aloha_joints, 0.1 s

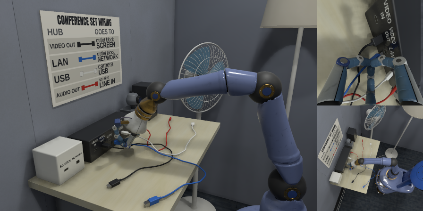R joints -15 12 -3 90 -5 43 65, 625 109 41, 57 6 -82, 54 -78 32, 2, tips 0 -6 133, 7 5 130, -10 8 133. Torso joints 219. Base. Camera 156 792 441, 40 -87 -30, -91 -42 0
[-0.267, 0.218, -0.055, 1.565, -0.080, 0.755, 1.130, 0.02, 0.000, -0.006, 0.133, 0.007, 0.005, 0.130, -0.010, 0.008, 0.133, 0.219, 0.000, 0.000, 0.000]

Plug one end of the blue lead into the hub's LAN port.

[-0.262, 0.220, -0.056, 1.566, -0.070, 0.746, 1.132, 0.00, 0.000, 0.001, 0.128, 0.004, 0.002, 0.128, -0.003, 0.002, 0.127, 0.219, 0.000, 0.000, 0.000]
